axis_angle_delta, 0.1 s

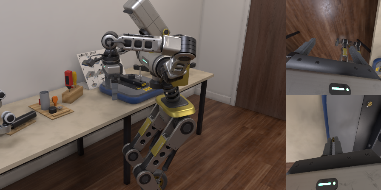R 147 -567 788, 0 1 -100, -77 -63 0, 9. L 389 381 1087, 0 0 -100, 0 -100 0, 110. Base. Camera 630 1473 1528, -30 -87 -38, -95 32 2

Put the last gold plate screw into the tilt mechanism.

right position: -3.4 -4.1 1.2; rotation: -0.20 -0.15 -0.97 1.1; gripper: 0.0
left position: 0.0 0.0 0.1
